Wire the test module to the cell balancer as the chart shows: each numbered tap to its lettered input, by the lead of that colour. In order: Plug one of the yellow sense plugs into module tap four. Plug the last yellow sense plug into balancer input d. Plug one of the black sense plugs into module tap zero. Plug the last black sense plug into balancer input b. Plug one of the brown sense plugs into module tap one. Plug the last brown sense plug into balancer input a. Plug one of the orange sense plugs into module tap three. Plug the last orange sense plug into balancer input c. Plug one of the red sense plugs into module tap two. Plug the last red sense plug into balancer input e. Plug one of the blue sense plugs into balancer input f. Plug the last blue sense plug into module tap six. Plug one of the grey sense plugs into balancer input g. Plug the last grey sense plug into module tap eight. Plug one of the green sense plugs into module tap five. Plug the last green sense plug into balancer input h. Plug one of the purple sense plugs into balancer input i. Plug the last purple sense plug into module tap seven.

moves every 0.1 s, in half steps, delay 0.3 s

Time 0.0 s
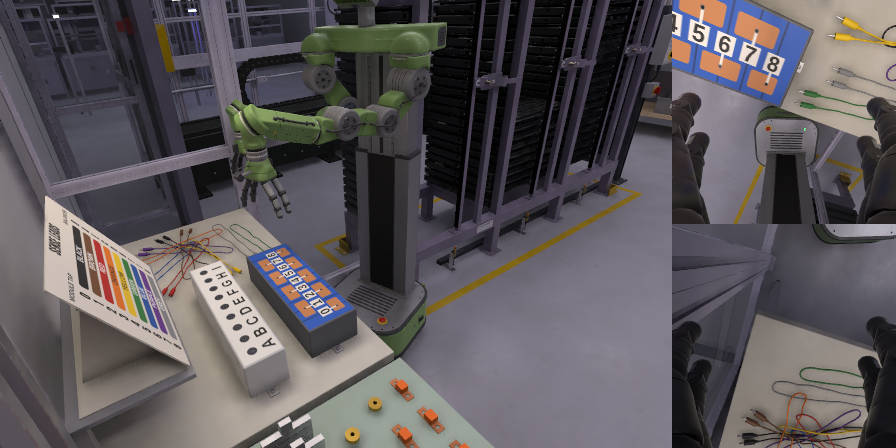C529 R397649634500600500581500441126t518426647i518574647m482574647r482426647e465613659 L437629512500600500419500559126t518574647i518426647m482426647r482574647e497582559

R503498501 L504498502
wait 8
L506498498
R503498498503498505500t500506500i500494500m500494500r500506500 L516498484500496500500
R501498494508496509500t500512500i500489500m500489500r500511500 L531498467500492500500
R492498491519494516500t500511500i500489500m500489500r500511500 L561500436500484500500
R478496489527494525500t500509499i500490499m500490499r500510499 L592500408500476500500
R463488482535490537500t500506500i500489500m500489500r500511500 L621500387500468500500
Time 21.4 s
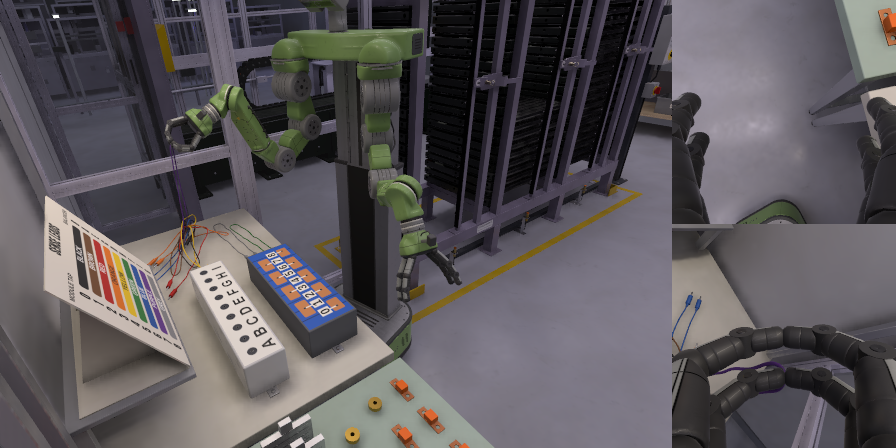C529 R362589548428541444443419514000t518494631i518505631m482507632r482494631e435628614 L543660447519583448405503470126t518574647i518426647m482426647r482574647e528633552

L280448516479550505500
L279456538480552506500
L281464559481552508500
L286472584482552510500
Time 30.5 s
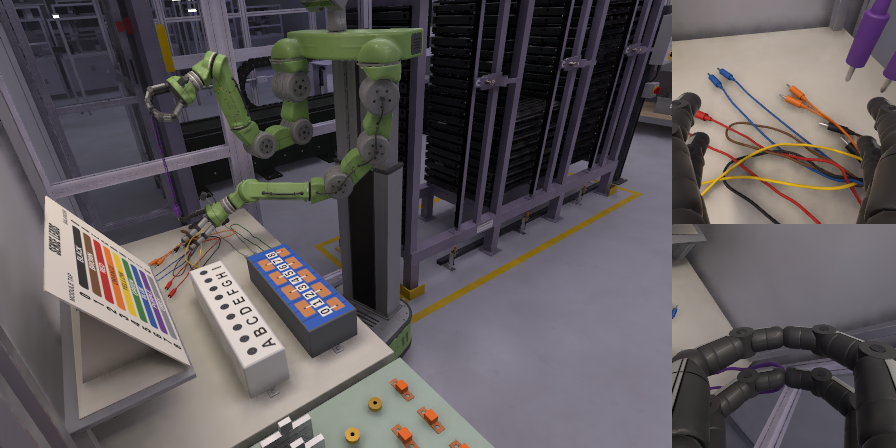C529 R354564548428541444443419514000t518494631i518505631m482507632r482494631e421609603 L365661541415543470467500594126t518574647i518426647m482426647r482574647e495636566

L548452535
L535464527
L523478516
L510488508
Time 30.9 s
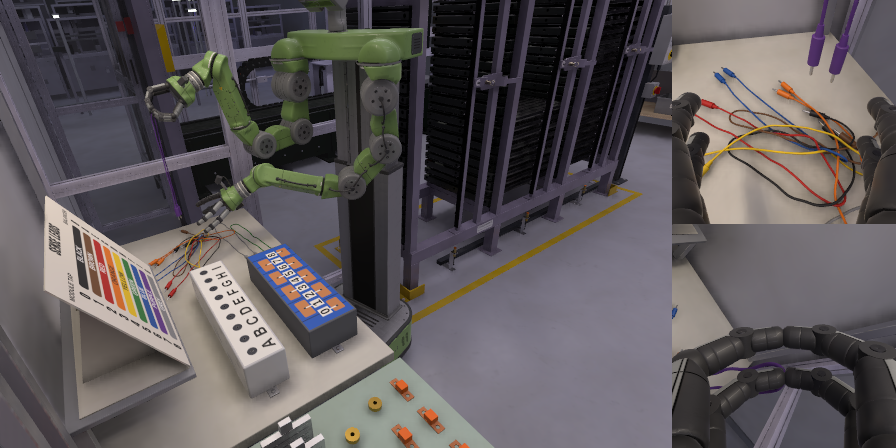C529 R354564548428541444443419514000t518494631i518505631m482507632r482494631e421609603 L376651550415543470467500594126t518574647i518426647m482426647r482574647e505638568

hold
hold
hold
R501502497 L508498494
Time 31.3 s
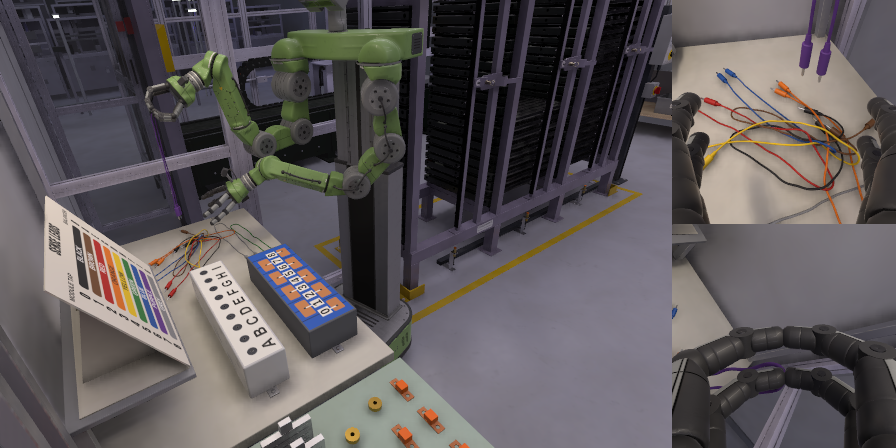C529 R354564548428541444443419514000t518494631i518505631m482507632r482494631e421609603 L379648552415543470467500594126t518574647i518426647m482426647r482574647e507638569

R493506490497500499500 L513494486500496500500
R481510479496502498500 L522490472500490500500
R468514468495504496500 L529484461500486500500
R455520456493504493500 L535484449500484500500
R443526445492504491500 L541482443500482500500
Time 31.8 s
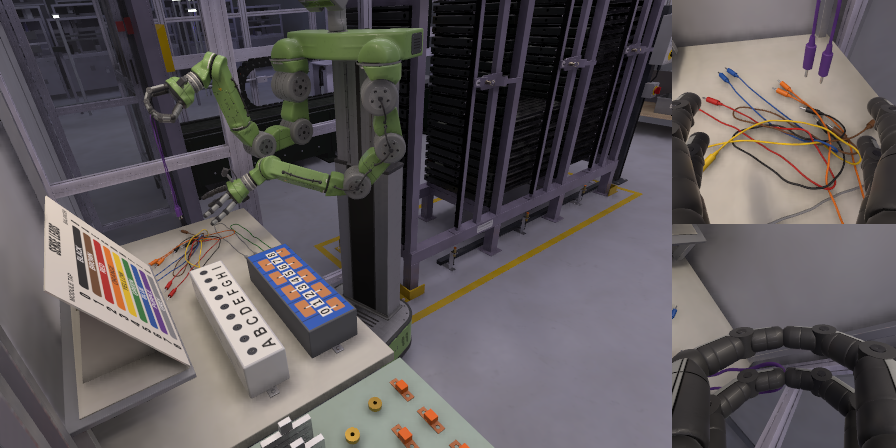C529 R352565546428541443442420515000t518494631i518505631m482507632r482494631e420609602 L380647550416544469465500594126t518574647i518426647m482426647r482574647e509638569

R432530437489504491500 L541480440500480500500
R427532433489506491500 L541478440500480500500
R426532432489508491500 L541480440500480500500
R426532432489506491500 L542478442500480500500
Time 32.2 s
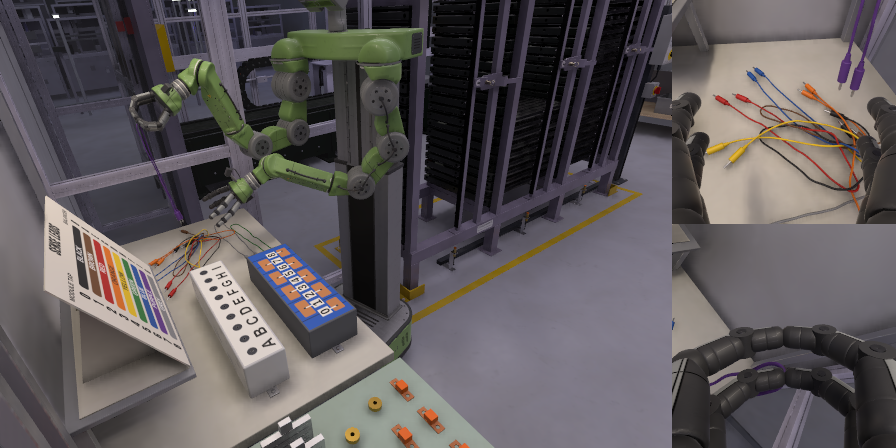C529 R343569538429542444439424520000t518494631i518505631m482507632r482494631e417609599 L386645540419544461456500590126t518574647i518426647m482426647r482574647e512638568

R425532430486506490500 L539482447500482500500
R425534430486506490500 L534484455498484501500
R425534430486506490500 L524488469498488501500
R426532432489506491500 L515492480499492498500
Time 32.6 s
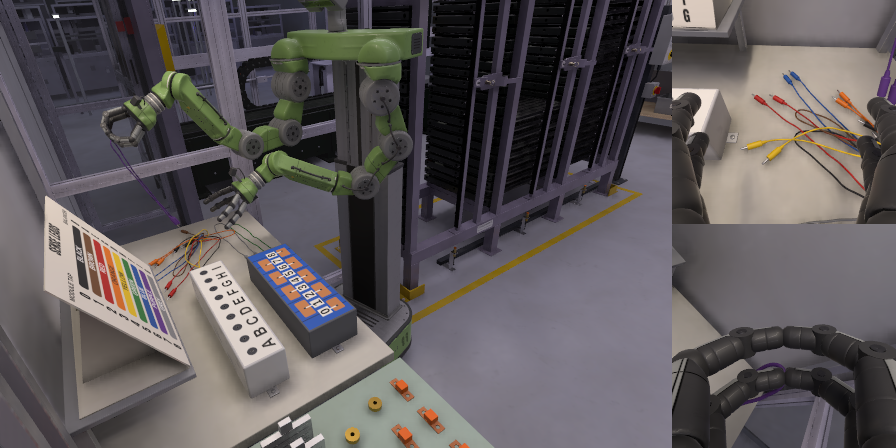C529 R327576523430544444434430528000t518494631i518505631m482507632r482494631e410605594 L395641527425544450444500583126t518574647i518426647m482426647r482574647e515637567

R425532433489508491500 L508494490
R425532433487508492500 L503498498500498500500
R430530437487506492500
R439528443487504492500
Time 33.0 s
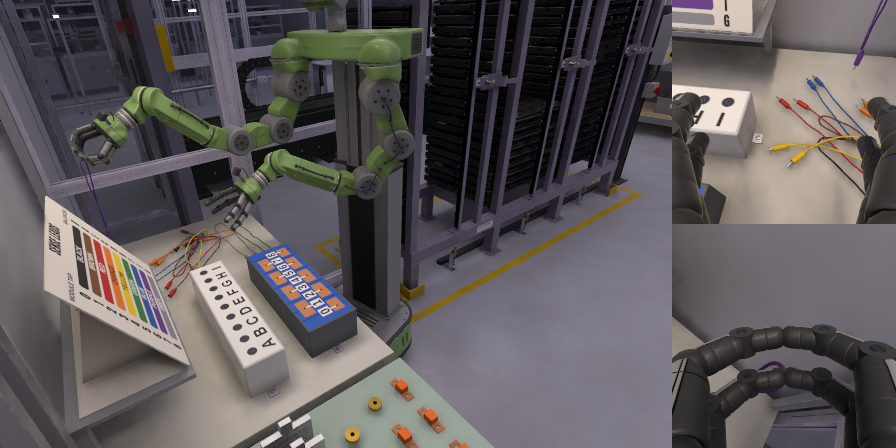C529 R309584507431545443430440538000t518494631i518505631m482506632r482494631e400596585 L400638519430544444437500578126t518574647i518426647m482426647r482574647e516637566

R450524456491504494500
R465526473494504495500
R482528498495502496500
R497538524496502498500
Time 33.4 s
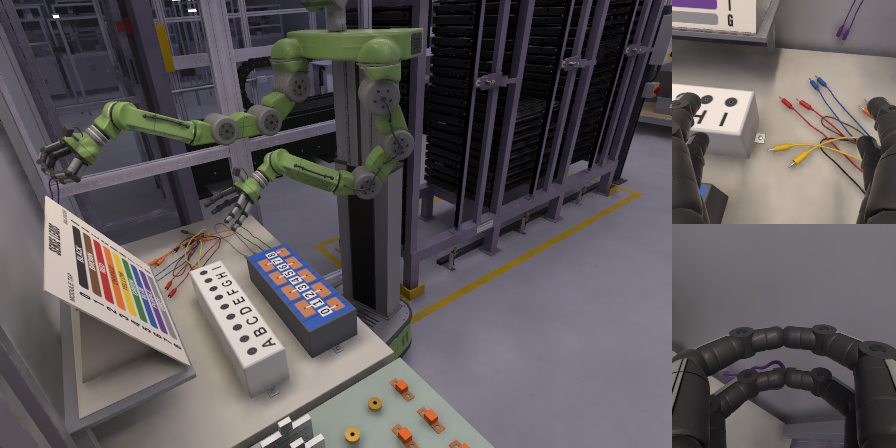C529 R295591495432545443428447545000t518494631i518505631m482506631r482494631e394585580 L400638519430544443437500578126t518574647i518426647m482426647r482574647e516637566

R513550557499502498500
R526558584502500496500
R534566610505500494500e530616564 Le497498499
R539568626507500493500
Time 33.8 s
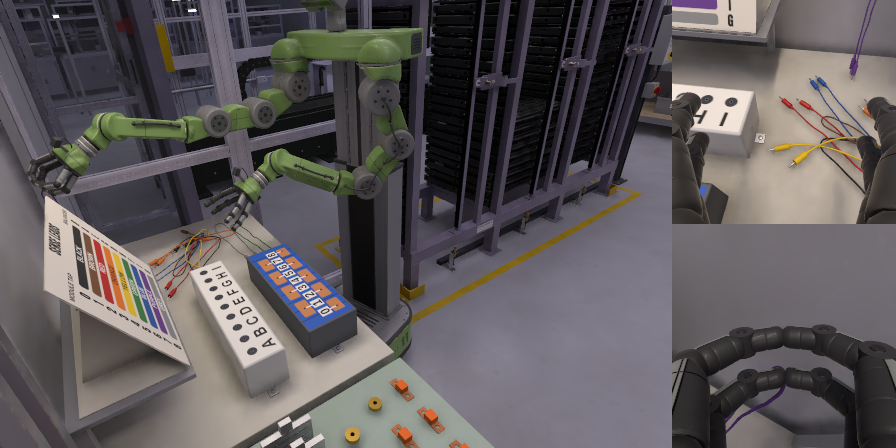C529 R290599494432546443427452548000t518494631i518505631m482506631r482494631e392586581 L400638519430544443437500578126t518574647i518426647m482426647r482574647e516637567

R541568637510500490500
R541564637512500489500
R540568635514500485500
R538574629517502483500
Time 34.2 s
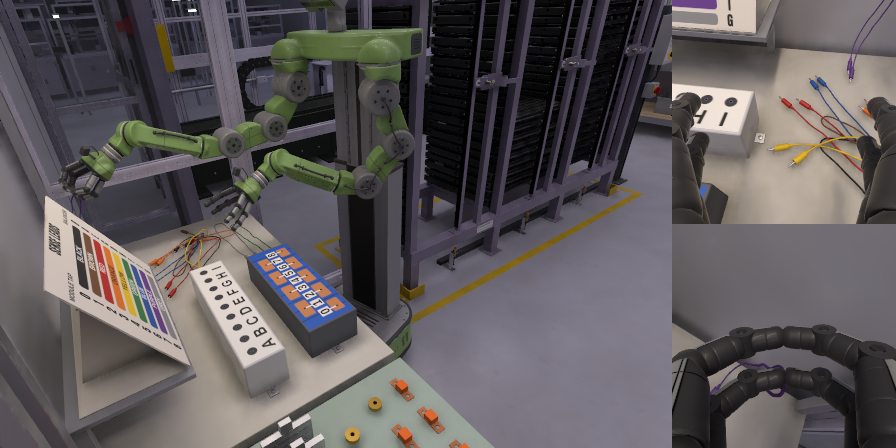C529 R297613518434551445425453546000t518494631i518505631m482506631r482494631e399609596 L400638519430544443437500578126t518574647i518426647m482426647r482574647e516637566

R535582617520502479500
R529588599521500478500
R522596577523500477500
R515600557523502474500
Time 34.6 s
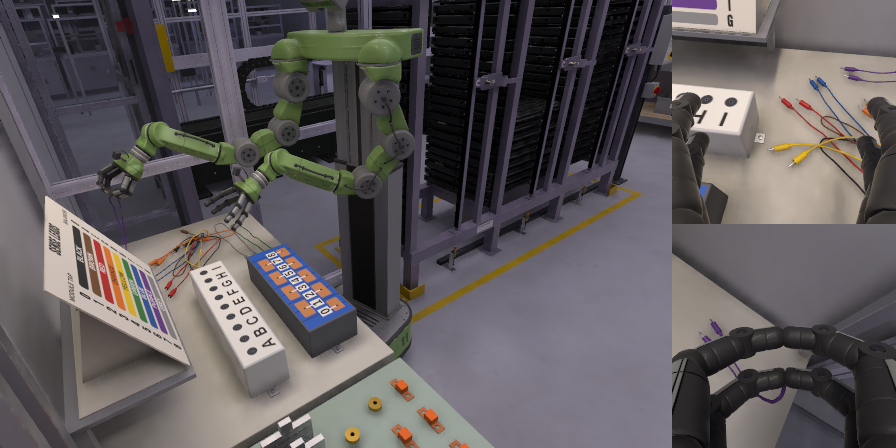C529 R304626542438561450421456543000t518494631i518505631m482506631r482494631e406618607 L400638520430544443437500578126t518574647i518426647m482426647r482574647e516637566

R512606538527502472500
R508606526528502471500
R506606515528502471500
R503596508530502472500
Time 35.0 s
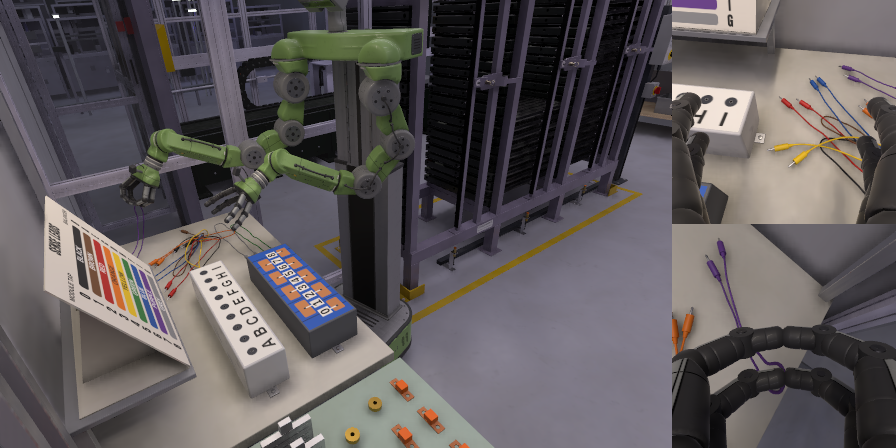C529 R309646559449576460415463537000t518494631i518505631m482506631r482494631e409622613 L400638519430544443437500578126t518574647i518426647m482426647r482574647e516637566

R504580502526502475500
R503562501521502478500
R503542501516500484500
R503524501512500489500
